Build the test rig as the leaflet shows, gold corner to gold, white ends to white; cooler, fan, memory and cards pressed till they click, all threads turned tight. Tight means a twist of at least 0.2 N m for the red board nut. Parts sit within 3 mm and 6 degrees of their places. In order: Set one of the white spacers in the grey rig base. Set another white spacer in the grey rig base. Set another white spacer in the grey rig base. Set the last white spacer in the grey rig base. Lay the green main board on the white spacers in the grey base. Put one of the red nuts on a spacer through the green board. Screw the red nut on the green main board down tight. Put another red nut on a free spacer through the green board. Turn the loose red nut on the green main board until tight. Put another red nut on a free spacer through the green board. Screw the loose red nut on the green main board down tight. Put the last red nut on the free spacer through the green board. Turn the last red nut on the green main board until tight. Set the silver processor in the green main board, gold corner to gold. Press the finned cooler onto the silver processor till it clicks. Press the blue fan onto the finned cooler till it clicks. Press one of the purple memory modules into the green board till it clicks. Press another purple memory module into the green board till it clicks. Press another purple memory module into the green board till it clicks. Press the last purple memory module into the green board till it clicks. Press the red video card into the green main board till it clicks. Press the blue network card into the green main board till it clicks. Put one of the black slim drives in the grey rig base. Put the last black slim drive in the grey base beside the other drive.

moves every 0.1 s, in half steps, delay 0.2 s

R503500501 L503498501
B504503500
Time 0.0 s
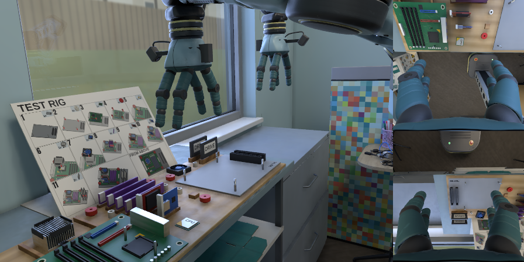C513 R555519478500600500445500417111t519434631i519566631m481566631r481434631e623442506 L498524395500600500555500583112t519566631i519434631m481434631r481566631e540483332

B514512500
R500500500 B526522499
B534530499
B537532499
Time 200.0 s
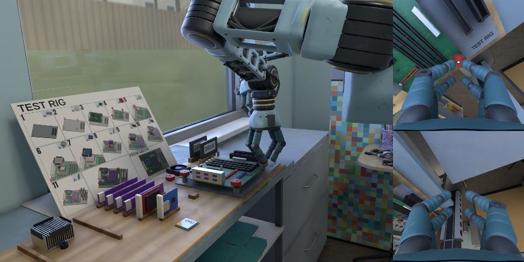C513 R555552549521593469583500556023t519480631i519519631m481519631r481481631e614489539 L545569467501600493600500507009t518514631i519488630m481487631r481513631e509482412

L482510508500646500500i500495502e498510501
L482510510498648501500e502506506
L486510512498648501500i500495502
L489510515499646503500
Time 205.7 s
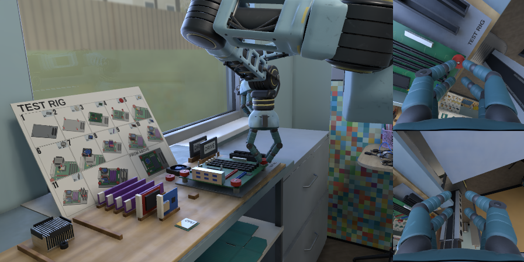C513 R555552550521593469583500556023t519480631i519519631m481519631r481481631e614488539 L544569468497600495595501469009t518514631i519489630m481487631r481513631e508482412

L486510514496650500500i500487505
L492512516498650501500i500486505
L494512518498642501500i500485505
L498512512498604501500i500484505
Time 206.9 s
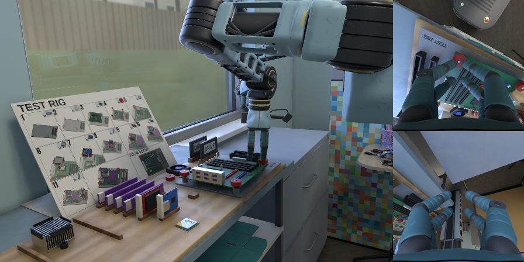C513 R555552549521593469583500556023t519480631i519519631m481519631r481481631e614488539 L541569472494600501485500401009t519514631i519489631m481487631r481513631e508484412

L500498496499476503500i500477504m500498500r500502500
L502496488499430503500i500494500e503492503
L505494481499388503500i500510497e503488501
L507496475500364500500i500515497e503490501
L510498476500356500500i500512497e503490501
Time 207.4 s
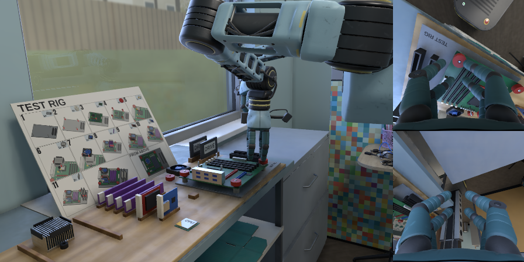C513 R555552550521593469583500556023t519480631i519519631m481519631r481481631e614488539 L541569471493600498516500401027t519516631i519472634m481485631r481515631e508483412

L513500479500354500500
L515500485500352500500
L521500487500352500500
L523500493500352500500
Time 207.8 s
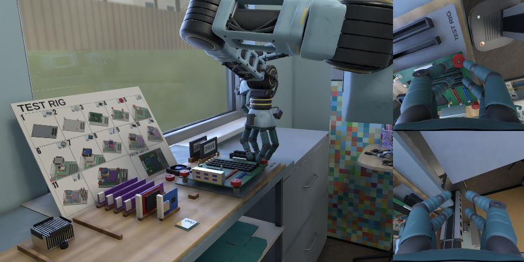C513 R555552550521593469583500556023t519480631i519519631m481519631r481481631e614488539 L542569468496600494577500436016t519516631i519483631m481485631r481515631e508482412

L522500495500352500500e507490506
L522500502500350500500
L519500505500350500500
L519500509500352500500
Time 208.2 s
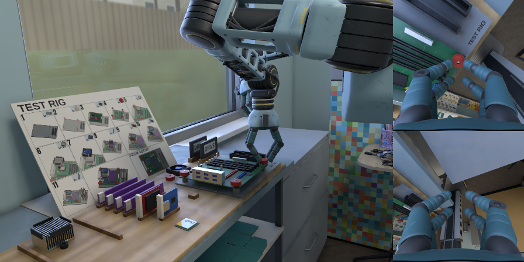C513 R555552550521593469583500556023t519480631i519519631m481519631r481481631e614488539 L546569468501600493599500516016t519516631i519484631m481485631r481515631e509480413

L516500513500352500500
L512498514500352500500e513482510
L507498517500352500500e515476511
L503500518500352500500e518474512
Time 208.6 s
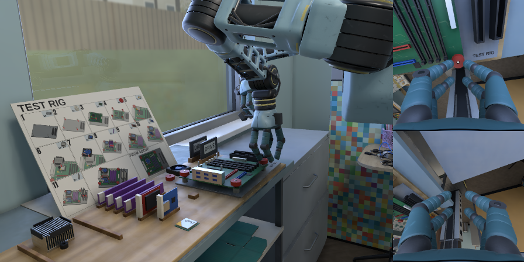C513 R555552550521593469583500556023t519480631i519519631m481519631r481481631e614488539 L549569470506600497554500584016t519516631i519484631m481485631r481515631e511478414

L500500520500350500500e520472511
L494500518500350500500t500497499i500505499m500505499r500495499e522472512
L492498516500352500500t500487495i500519492m500519492r500481492e524468512
L486498514500352500500t500494498i500508497m500509497r500491497
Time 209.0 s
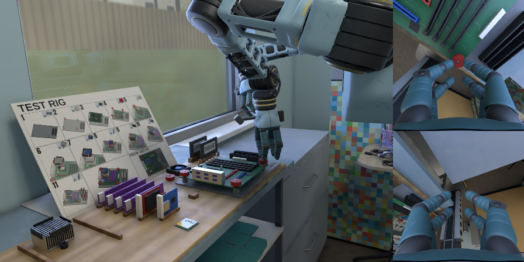C513 R555552550521593469583500556023t519480631i519519631m481519631r481481631e614488539 L549569473506600502472500596016t519516631i519484631m481485631r481515631e514473416

L485500511500352500500t500486494i500520490m500521489r500479489
L485502506502376499500t500506503i500492504m500493503r500507503
L490508502502422499500
L499510498500488500500m500492503r500508503
